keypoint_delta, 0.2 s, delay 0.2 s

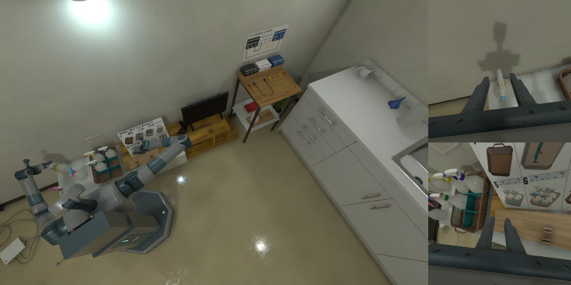R -654 1535 614, -63 78 4, 74 58 36, 24. L -1368 1485 487, -23 78 59, 93 0 37, 52. Base. Camera 1708, 4 90 43, 100 -4 0

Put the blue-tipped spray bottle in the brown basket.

R500500500 L495537509501500501501500501 B500500500
